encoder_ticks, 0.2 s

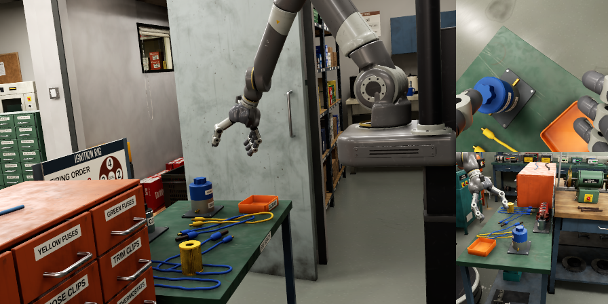R joints 15 24 -12 121 64 5 54, 609 -266 244, 50 -26 -82, -74 -63 -26, 107, tips 0 -68 176, 30 63 178, 0 63 178, -30 63 178. Torso joints 860. Base. Camera -45 1403 502, 37 -91 -16, -93 -36 -9
2213,2317,1907,3421,2776,2099,2667,107,0,-68,176,30,63,178,0,63,178,-30,63,178,860,0,0,2048

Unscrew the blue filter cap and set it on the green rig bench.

2152,2335,1830,3390,2725,2182,2704,103,0,-67,176,30,62,178,0,62,178,-30,62,178,860,0,0,2048
